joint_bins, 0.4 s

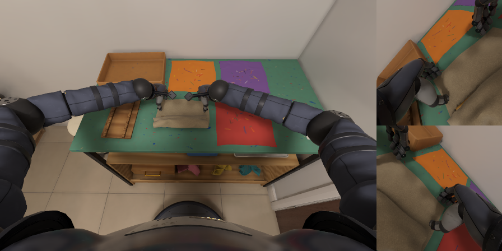R joints 58 27 -80 86 30 -59 58, 609 -68 809, 2 0 -100, 98 20 2, 54, tips 15 12 124, 21 81 125, 4 81 125, -13 82 122, -28 83 109. L joints 67 34 -92 87 37 -49 60, 616 121 808, 2 -1 -100, -98 21 -2, 54, tips 15 -12 124, 21 -81 126, 4 -82 125, -12 -82 122, -28 -84 109. Torso joints 707. Base. Head 0 58. Camera 119 0 1404, 53 0 -85, 0 -100 0

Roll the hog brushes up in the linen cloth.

128 127 123 124 126 134 131 145 128 128 128 128 128 128 128 128 128 128 128 128 128 128 128 125 125 128 122 125 132 128 146 128 128 128 128 128 128 128 128 128 128 128 128 128 128 128 128 128 128 128 128 128
